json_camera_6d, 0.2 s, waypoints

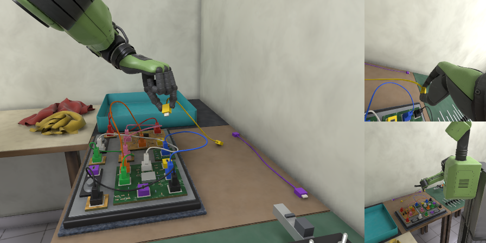R -40 -42 586, 30 94 16, 85 -19 -48, 6, tips 14 32 124, 17 61 126, 7 45 62, -10 43 56. Base. Camera 359, -1 -95 -32
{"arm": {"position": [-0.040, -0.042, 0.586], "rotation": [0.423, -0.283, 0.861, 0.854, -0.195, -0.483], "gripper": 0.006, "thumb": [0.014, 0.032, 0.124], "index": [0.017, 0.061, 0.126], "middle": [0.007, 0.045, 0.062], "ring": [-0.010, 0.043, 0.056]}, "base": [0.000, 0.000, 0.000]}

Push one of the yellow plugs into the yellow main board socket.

{"arm": {"position": [-0.062, -0.026, 0.595], "rotation": [0.580, -0.447, 0.681, 0.752, -0.027, -0.658], "gripper": 0.000, "thumb": [0.016, 0.040, 0.122], "index": [0.017, 0.053, 0.123], "middle": [0.007, 0.044, 0.063], "ring": [-0.010, 0.042, 0.056]}, "base": [0.000, 0.000, 0.000]}
